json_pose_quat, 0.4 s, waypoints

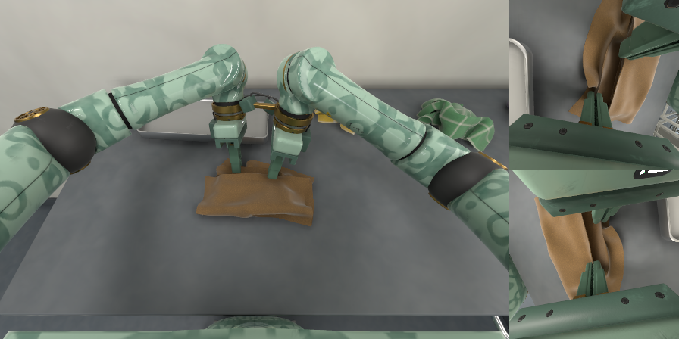R 440 -40 903, -22 20 -96, 97 -9 -24, 2. L 472 42 878, -41 -7 -91, -91 12 40, 2. Base. Head 0 55. Camera 156 0 1318, 57 0 -82, 0 -100 0
{"right": {"position": [0.440, -0.040, 0.903], "rotation": [0.149, -0.740, -0.656, 0.016], "gripper": 0.002}, "left": {"position": [0.472, 0.042, 0.878], "rotation": [0.181, 0.653, -0.726, -0.115], "gripper": 0.002}, "base": [0.000, 0.000, 0.000], "head": [0.000, 0.960]}

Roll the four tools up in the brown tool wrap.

{"right": {"position": [0.447, -0.040, 0.885], "rotation": [0.148, -0.740, -0.656, 0.015], "gripper": 0.003}, "left": {"position": [0.472, 0.043, 0.876], "rotation": [0.181, 0.653, -0.726, -0.116], "gripper": 0.003}}
